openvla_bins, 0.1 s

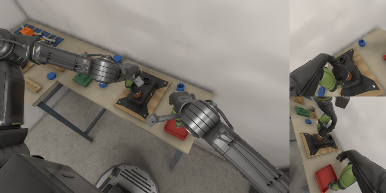R 111 59 548, 9 51 86, -8 -85 52, 76, tips 15 1 125, 24 93 126, 6 92 125, -10 40 66, -21 39 59. L -43 -50 648, 8 52 85, -42 79 -44, 43, tips 13 -18 124, 24 -77 125, 6 -75 125, -10 -42 57, -22 -41 51. Base. Camera 664, -8 -51 -85

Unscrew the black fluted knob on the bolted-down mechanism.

128 128 128 128 128 128 202 128 128 128 128 128 128 128 128 128 128 128 128 128 128 128 129 128 128 125 105 91 75 128 126 126 127 129 127 128 129 127 128 126 127 128 128 128 128 128 128
